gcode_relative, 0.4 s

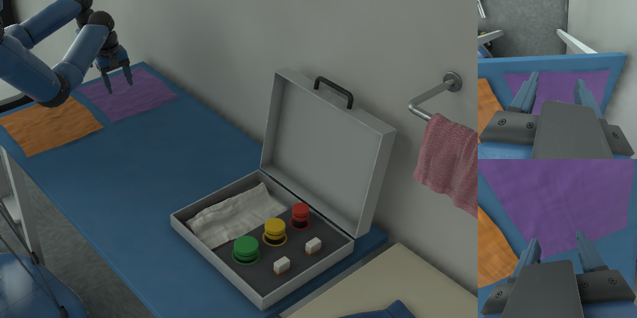R 597 17 77, 14 -4 -99, 94 -31 15, 60. L 658 196 77, 14 -5 -99, 94 -32 15, 60. Base. Camera -495 -1508 1198, 58 54 -61, 68 -73 0

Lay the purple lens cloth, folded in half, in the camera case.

T1 G91 G1 X32.1 Y-39.4 Z-24.3 A1.9 B5.7 C6.8 S60.3
T2 G91 G1 X11.3 Y-32.8 Z-23.3 A1.9 B5.8 C6.9 S59.7
